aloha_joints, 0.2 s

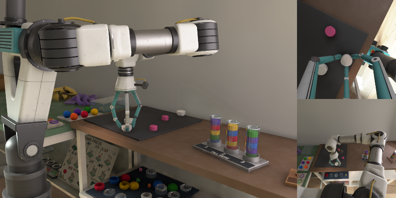R joints 100 24 -100 110 -90 81 90, 411 19 26, 0 0 -100, -100 7 0, 37, tips 0 -25 200, 21 12 199, -22 12 199. Torso joints 269. Base. Camera -293 -916 388, 64 73 -21, 75 -66 0
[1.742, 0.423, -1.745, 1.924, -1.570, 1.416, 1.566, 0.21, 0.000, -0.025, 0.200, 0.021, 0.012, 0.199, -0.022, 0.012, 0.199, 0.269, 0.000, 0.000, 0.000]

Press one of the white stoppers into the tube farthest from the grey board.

[1.744, 0.424, -1.743, 1.925, -1.568, 1.417, 1.565, 0.12, 0.000, -0.020, 0.198, 0.015, 0.009, 0.197, -0.015, 0.009, 0.197, 0.269, 0.000, 0.000, 0.000]
